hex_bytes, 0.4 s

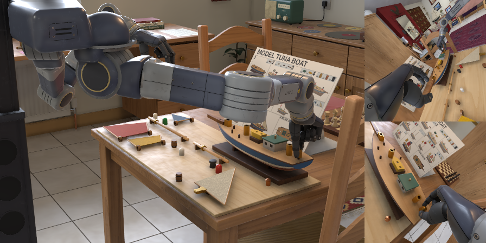R 311 545 1350, 0 100 0, 48 0 88, 3, tips 16 34 125, 16 61 125, 7 44 67, -10 41 59, -22 40 53. L -68 388 1658, 32 94 -11, -89 34 30, 30, tips 15 -24 124, 24 -70 125, 7 -70 126, -10 -40 66, -21 -39 59. Base. Camera 651, 0 32 95, 100 1 0

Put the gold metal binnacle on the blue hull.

801801866800800800F207F278E8157F785980F800800800800800800800800800800800800800800800AEF800800800800800800800800800800800800800800800800800800
